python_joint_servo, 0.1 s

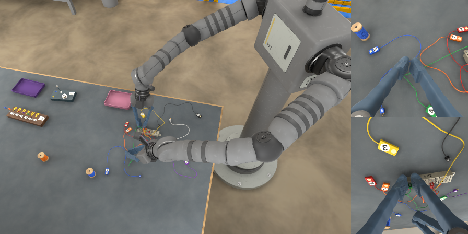R joints 64 12 -62 56 90 -82 0, 711 -18 25, 22 36 -90, -85 52 0, 6. L joints 82 26 -109 60 -81 22 -35, 796 120 46, 59 -46 -67, -74 -63 -23, 2. Camera 730 610 1016, -16 -52 -84, -95 31 -2
right.servo_j([1.122, 0.203, -1.080, 0.972, 1.573, -1.435, 0.008])
right.gripper.move(0.006)
left.servo_j([1.434, 0.461, -1.905, 1.048, -1.416, 0.383, -0.609])
left.gripper.move(0.002)

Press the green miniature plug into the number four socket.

right.servo_j([1.119, 0.196, -1.086, 0.962, 1.566, -1.433, 0.004])
left.servo_j([1.401, 0.451, -1.887, 1.019, -1.404, 0.374, -0.640])
left.gripper.move(0.003)
